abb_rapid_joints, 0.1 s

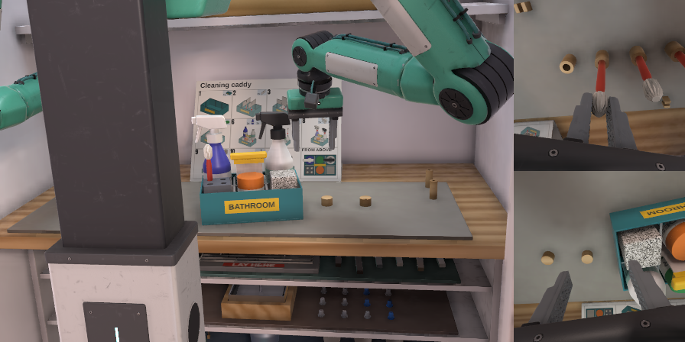R joints -2 39 -33 125 22 -85 35, 398 -230 982, 26 5 -96, -17 99 0, 64. L joints 7 22 -13 99 25 -88 -3, 537 290 945, 20 -7 -98, 32 95 -1, 17. Torso joints 907. Base. Camera -858 -316 1287, 95 16 -28, 15 -99 -5
T_ROB_R: MoveAbsJ [-2.1,39.3,-32.8,124.9,22.2,-85.2,35.4], vmax, fine, tool0;
T_ROB_R: g_MoveTo 64.4;
T_ROB_L: MoveAbsJ [7.4,22.3,-13.2,98.9,24.5,-88.0,-2.6], vmax, fine, tool0;
T_ROB_L: g_MoveTo 16.9;
Set_torso [907.4];
Set_base [0.0,0.0,0.0];

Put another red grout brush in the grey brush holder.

T_ROB_L: MoveAbsJ [9.1,23.2,-12.3,104.2,26.1,-94.7,-0.9], vmax, fine, tool0;
T_ROB_L: g_MoveTo 13.2;
Set_base [0.1,0.0,0.0];
